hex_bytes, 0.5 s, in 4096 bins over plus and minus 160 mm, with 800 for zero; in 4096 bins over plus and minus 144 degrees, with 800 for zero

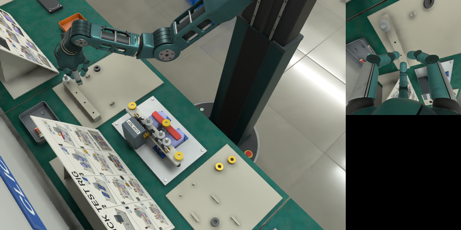R -321 920 695, 1 100 0, 99 -1 -16, 21, tips 0 -19 152, 17 10 152, -16 10 152. Base. Camera 1051, 3 86 50, 100 -3 0

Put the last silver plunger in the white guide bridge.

9674BE84C8007FC81DDB2800800800800800800800800800800800800
